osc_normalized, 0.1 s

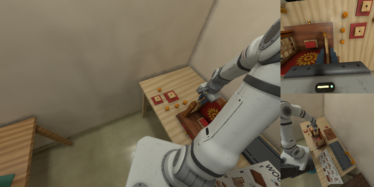R 461 -111 220, 0 0 -100, 78 62 0, 19. Base. Camera -5 169 819, 57 15 -81, 26 -97 0

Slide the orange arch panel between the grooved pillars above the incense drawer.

[0.000, 0.000, 0.000, 0.000, 0.000, 0.000, 0.39, 0.000, 0.000, 0.000]
